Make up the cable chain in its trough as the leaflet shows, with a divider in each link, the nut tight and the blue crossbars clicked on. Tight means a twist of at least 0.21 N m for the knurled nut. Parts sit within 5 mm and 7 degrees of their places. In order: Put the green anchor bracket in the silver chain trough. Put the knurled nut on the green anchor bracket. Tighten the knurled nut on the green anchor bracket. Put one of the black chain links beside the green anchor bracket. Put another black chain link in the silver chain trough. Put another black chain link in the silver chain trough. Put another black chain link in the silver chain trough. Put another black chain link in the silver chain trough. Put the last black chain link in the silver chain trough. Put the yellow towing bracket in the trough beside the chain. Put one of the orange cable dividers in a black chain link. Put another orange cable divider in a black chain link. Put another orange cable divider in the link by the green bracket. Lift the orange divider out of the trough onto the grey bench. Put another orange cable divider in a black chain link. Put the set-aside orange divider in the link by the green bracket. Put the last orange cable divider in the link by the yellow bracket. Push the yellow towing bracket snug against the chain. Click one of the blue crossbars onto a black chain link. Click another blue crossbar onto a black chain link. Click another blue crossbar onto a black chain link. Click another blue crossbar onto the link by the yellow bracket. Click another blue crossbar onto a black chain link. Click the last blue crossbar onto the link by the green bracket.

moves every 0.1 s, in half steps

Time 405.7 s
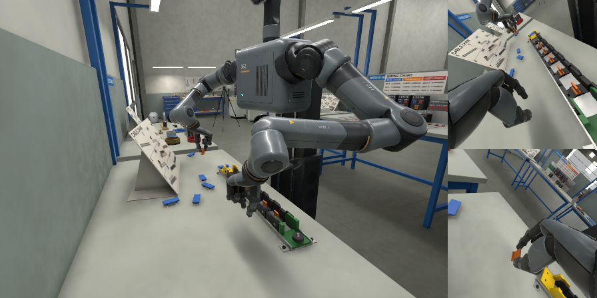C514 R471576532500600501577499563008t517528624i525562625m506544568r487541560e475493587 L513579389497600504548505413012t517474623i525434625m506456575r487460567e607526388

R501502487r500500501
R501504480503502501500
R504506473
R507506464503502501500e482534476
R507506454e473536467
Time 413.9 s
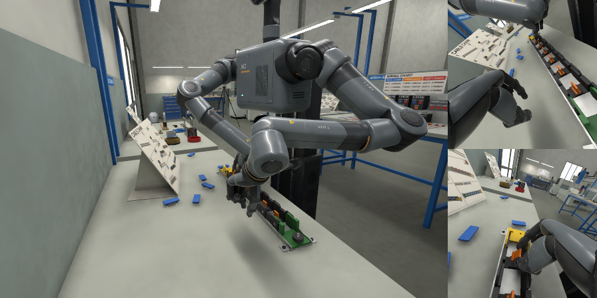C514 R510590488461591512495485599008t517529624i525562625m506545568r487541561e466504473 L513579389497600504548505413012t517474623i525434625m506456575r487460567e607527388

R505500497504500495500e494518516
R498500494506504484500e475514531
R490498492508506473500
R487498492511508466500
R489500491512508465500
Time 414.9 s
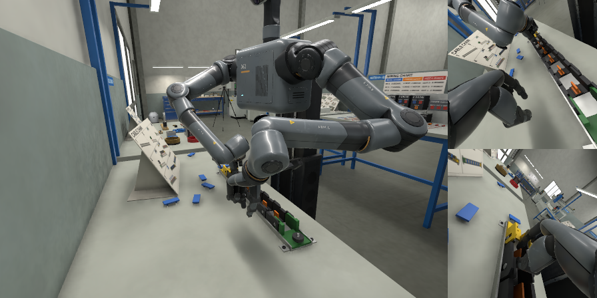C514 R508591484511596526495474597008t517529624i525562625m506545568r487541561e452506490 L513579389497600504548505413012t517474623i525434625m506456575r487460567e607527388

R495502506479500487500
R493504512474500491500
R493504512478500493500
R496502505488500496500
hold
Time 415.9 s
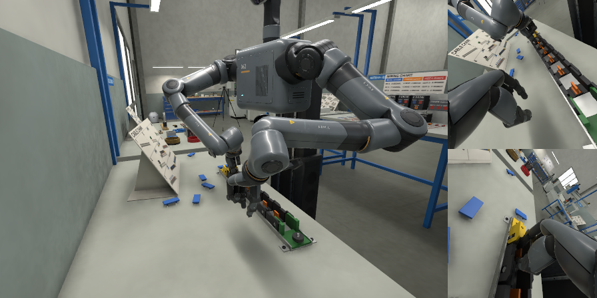C514 R508591486518598509494491599010t516528624i525563626m506545568r487541561e446502498 L513579389497600504548505413012t517474623i525434625m506456575r487460567e607527388

Rt500497500i500502500
Ri500503500
Rt501492500i501508500m500500502r500500502
Rt501492500i501506500m500499504r500499504
Rt501493500m500499505r500499504
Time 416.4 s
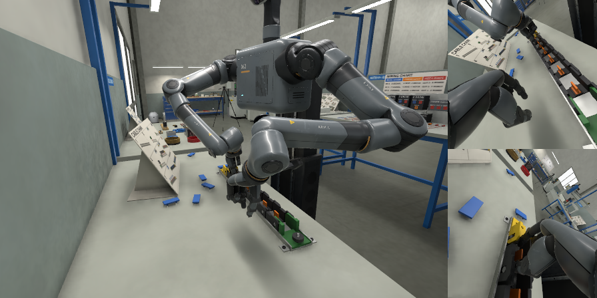C514 R508591486518598510494491599020t517520624i526570626m506544571r487541564e446502498 L513579389497600504548505413012t517474623i525434625m506456575r487460567e607527388

Rm500500504r500499503
Ri500500499r500500502
hold
Rm500500501
Rt501499500
hold
Rt501493499i501506500
Rt501485499i501512500
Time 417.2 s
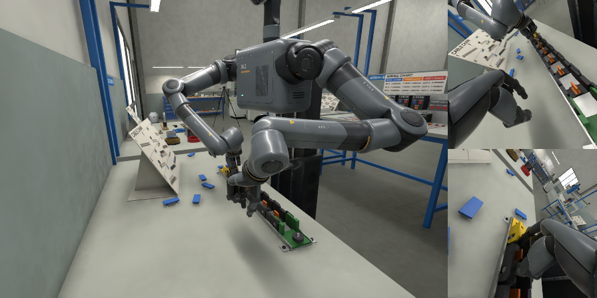C514 R508591486517598509494492599026t517516623i526574625m506544575r487540566e446502498 L513579389497600504548505413012t517474623i525434625m506456575r487460567e607527388

R500498500t501478499i501516500
Rt502474498i502517500
R499492498t502477497i501512500
R499476498t503484497
R498454501500510500500
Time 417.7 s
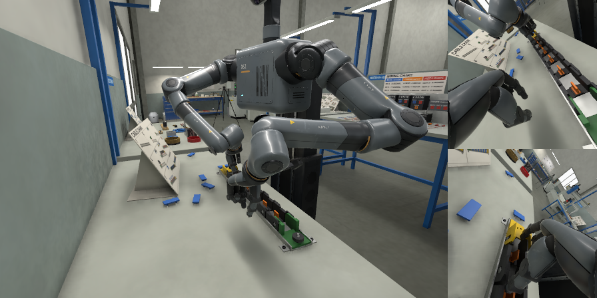C514 R508587486517598509495492599066t516486621i528593625m506544575r487540566e446500498 L513579389497600504548505413012t517474623i525434625m506456575r487460567e607527388

R494432509499528503500t503497500
R493430519496548505500t501505502
R494452526496566508500t499513503
R493474529498576508500t498513502
R493488529500580510500t498508501
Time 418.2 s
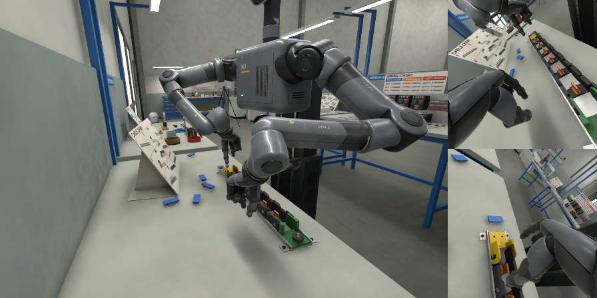C514 R506574491512599498549496587056t517496623i528594625m506544575r487540566e439490519 L513579389497600504548505413012t517474623i525434625m506456575r487460567e607527388

R495496528501580512500
R496502527502580511500
R495508525504578509500
R494516526506576508500
R495522521504566507500t500501500
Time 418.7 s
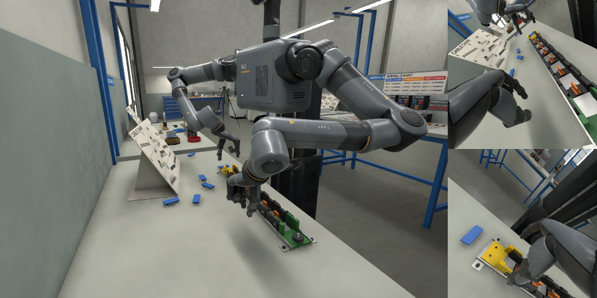C514 R504576497500600498593501536054t517498623i528594625m506544575r487540566e442486547 L513579389497600504548505413012t517474623i525434625m506456575r487460567e607527388

R497530514503542505500
R499528506501520502500
R500514500500508500500
hold
R500500500
hold
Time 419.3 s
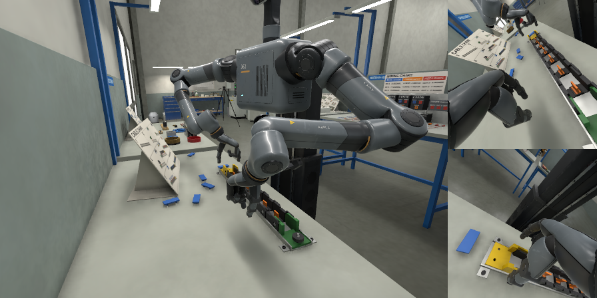C514 R504581499497600500599503515054t517499623i528594625m506544575r487540566e444487553 L513579389497600504548505413012t517474623i525434625m506456575r487460567e607527388

R500506500t500506500i499495500
R500520500499500503500t500507500
R500530500498498504500t500506500i499495500
R502532499t500506500i499495500
R502526499t500506500i499495500
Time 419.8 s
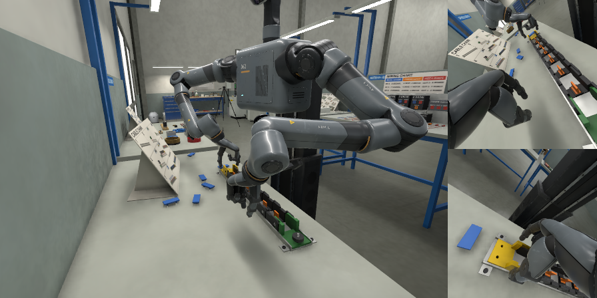C514 R504587499496600499599504516043t517506623i527587625m506544575r487540566e444490551 L513579389497600504548505413012t517474623i525434625m506456575r487460567e607527388

R500516500t500505500i499495500e498506489
R500508500t500504500i500495500
R500504500t500503500i500495500
Rt500499500i500499500
Rt500507500i499492499m500500499
Rt501517499i499482498m500500497r500500497
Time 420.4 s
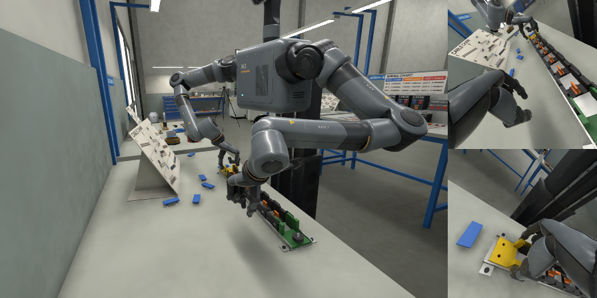C514 R504589499496600499599504516036t517511623i527581625m506544575r487540566e444491549 L513579389497600504548505413012t517474623i525434625m506456575r487460567e607526388

Rt502527496i498474495
Rm500500497r500500497
R500498500t503528495i498474494m500500497r500500497
R500496500502502496500m500500497
R500496500502502492500t504527495m500500497r500500497
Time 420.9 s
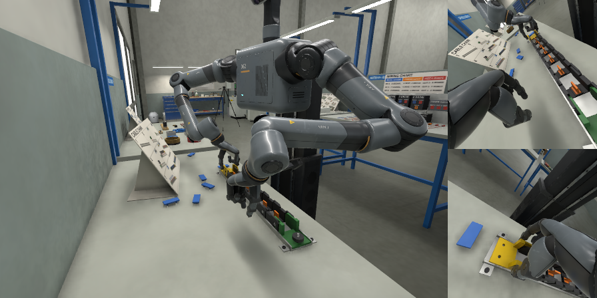C514 R504589499496600499599504516033t515513623i527580625m506544570r487540562e444491550 L513579389497600504548505413012t517474623i525434625m506456575r487460567e607526388

R500498500500500493500
Rm500500497r500501497
R500502500
R500506500t506527495m500500497r500501498
R501508502
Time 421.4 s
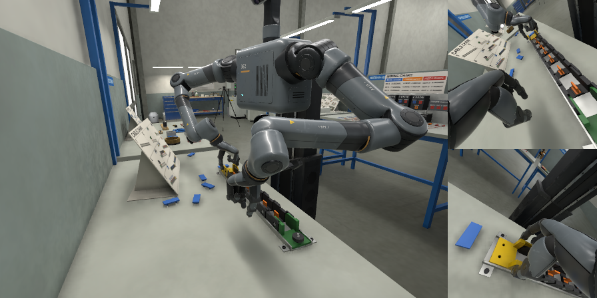C514 R504589499500600500599500515033t515513623i527580625m506544565r487541558e444491550 L513579389497600504548505413012t517474623i525434625m506456575r487460567e607526388

R500510500
R500510500501500497500i498473494m500501499r500501499
R498508501
R498506501500500500500
R500504500
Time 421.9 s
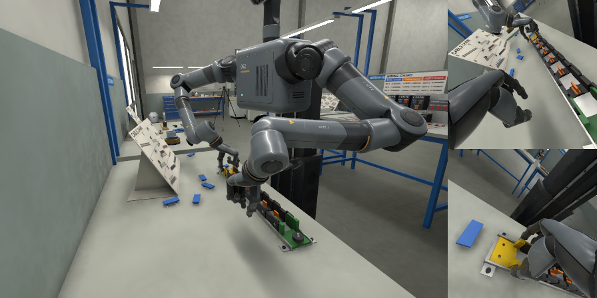C514 R504591499501600500599499515033t516513624i527580625m506545564r486543556e444493550 L513579389497600504548505413012t517474623i525434625m506456575r487460567e607526388

R500504500
R500506500
hold
hold
R500500500
hold
hold
hold
R500500500
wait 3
R500502500t504522497i498478496
R500504500t501508499i499492499
Rt500499500i500501500
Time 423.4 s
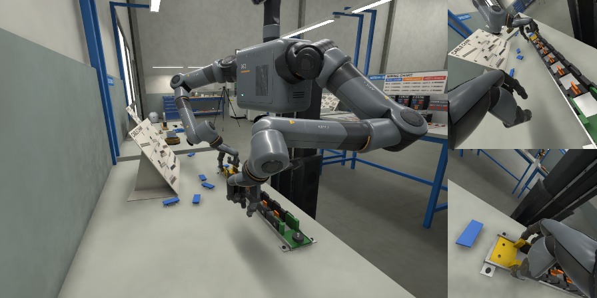C514 R504591499500600500599500515034t516512623i527580625m506545564r486543556e444493550 L513579389497600504548505413012t517474623i525434625m506456575r487460567e607526388

R500500500t500499500i500501500
R500484500t500499500i500501500
R500462500500496500500t500498500i500502500
R501438494500478500500t500495500i500505500m500500501r500500501
R505426489500458500500t501490500i501510500m500499505r500499505
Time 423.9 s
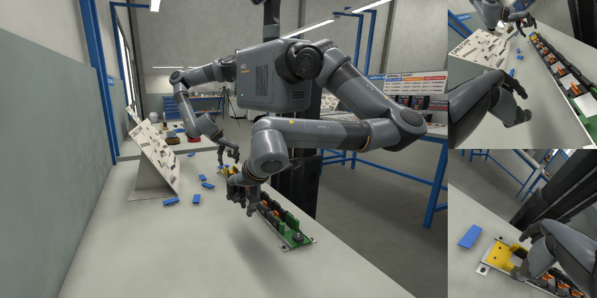C514 R504581498501600499596499527042t516507623i527586625m506545564r486542557e443489550 L513579389497600504548505413012t517474623i525434625m506456575r487460567e607526388

R508442483501440502500t501492500i501507500m500500506r500497506
R508468476503426501500t501496500m500500506r500498507
R509486474503420501500m500500506r500499505
R511494473501420502500r500500504
R512500475501422502500m500499503e504512374
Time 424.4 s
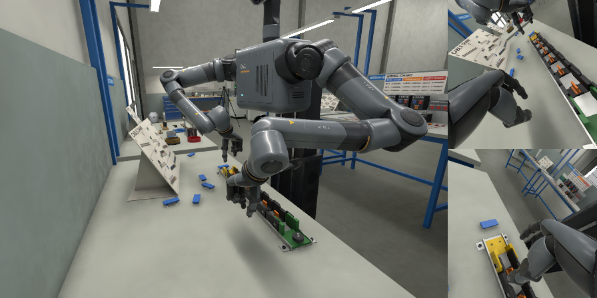C514 R506575492501600500555499584050t517501623i528591625m506544574r487540566e438490523 L512579389497600504548504413012t517474623i525434625m506456575r487460567e607526388

R512504475501422502500
R510514476500422500500m500500501
R511522478500428500500
R507528486500450500500
R504530492500472500500
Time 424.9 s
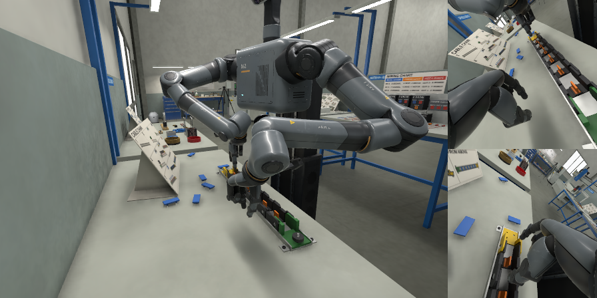C514 R509580486501600501497499600050t517501623i528591625m506544575r487540567e445494496 L513579389497600504548505413012t517474623i525434625m506456575r487460567e607526388

R502520499
hold
hold
hold
R498496497500500500500t500503500i500497500 L501490497
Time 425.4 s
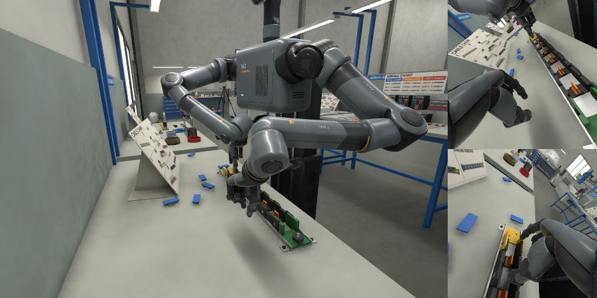C514 R509582487501600501495499600050t517501623i528591625m506544575r487540567e446496494 L513579389497600504548505413012t517474623i525434625m506456575r487460567e607526388

R489490491502498499500t500509500i499491500 L503478486500498500500
R461492471510498493500t500512500i499488500 L507466454500492500500
R431496445517496486500t500511500i499488500 L512464422500486500500
R413504426519494482500t500510500i499494500 L515472398499482498500
R408508418518494483500t500507500i499495500 L516484392499480498500
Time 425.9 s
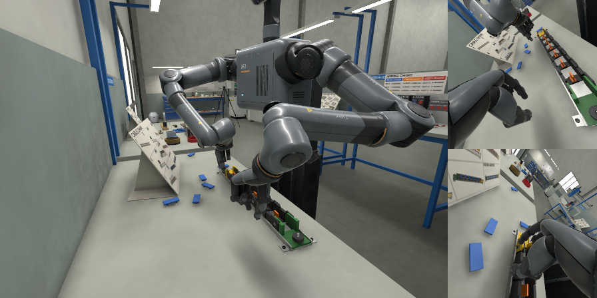C514 R493581474512598513490488599028t517516624i526577625m506544575r487540567e445492495 L516570370497600503558504419012t517474623i525434625m506456575r487460567e608523385

R407508416514494485500t500499500 L513494426500486500500
R407504416510492486500t501506499i499488498m500500498r500500498 L506500467500494500500
R407500420505488487500t500502500i500498500m500499500r500501500
R406498421502486489500t500507499i499494499m500500499 L500500500
R404498423498486489500t499499500i500504501m500500501r500500501
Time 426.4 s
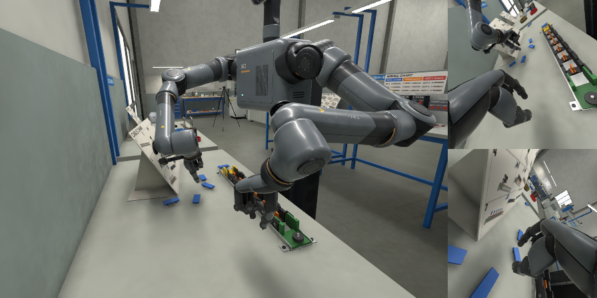C514 R467581451524595522479483596018t517522623i526569624m506544574r487541566e449492487 L517570363497600503562504422012t517474623i525434625m506456575r487460567e607522384

R405502424493484490500t500499500
R413512433490484490500
R427522446490486492500i500502500
R454526468493490497500
R482524488496496501500
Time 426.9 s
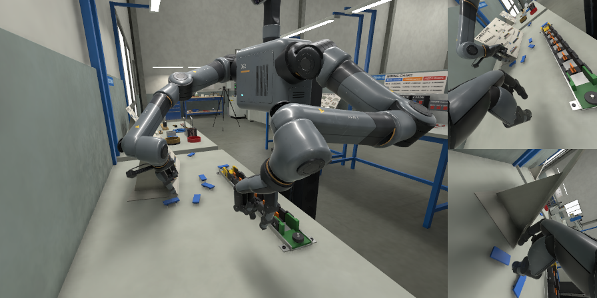C514 R448585437530594519467491594022t517520623i526573625m506544575r487540567e458496477 L517570363497600503562504422012t517474623i525434625m506456575r487460567e607522384

hold
R500504500
hold
hold
R496520498
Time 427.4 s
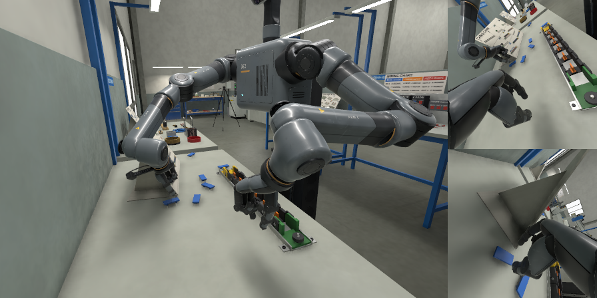C514 R447587437529594518467492594022t517520623i526573625m506544575r487540567e458497477 L517570363497600503562504422012t517474623i525434625m506456575r487460567e607522384

R495540496
R498544497
R501538497497500499500
R500526500
R499514503
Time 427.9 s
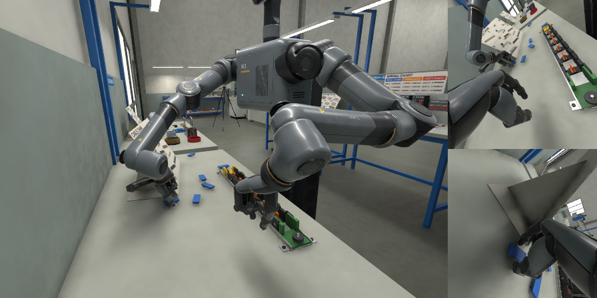C514 R447596436529594517467493594022t517520623i526573625m506544575r487540567e465505474 L517570363497600503562504422012t517474623i525434625m506456575r487460567e607522384

R501506502
hold
hold
R500502500503502501500t500504500i499495500 L500500500
hold
Ri500495500
